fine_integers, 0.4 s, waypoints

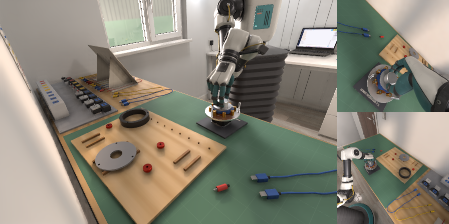R 517 -312 101, 1 0 -100, 76 -65 0, 31, tips 15 22 124, 24 69 125, 6 68 125, -10 43 56, -22 42 51. Base. Camera 1091 -485 387, -88 -5 -48, 0 100 -9
51749,-31196,10093,-28561,-13069,-150,3134,1483,2220,12397,2396,6865,12536,593,6844,12499,-998,4333,5572,-2196,4200,5070,0,0,0

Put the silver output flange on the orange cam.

51738,-31218,10017,-28559,-13062,-138,4905,1487,1168,12399,2413,8017,12533,634,8097,12507,-998,4133,5972,-2196,4100,5370,11,10,-3
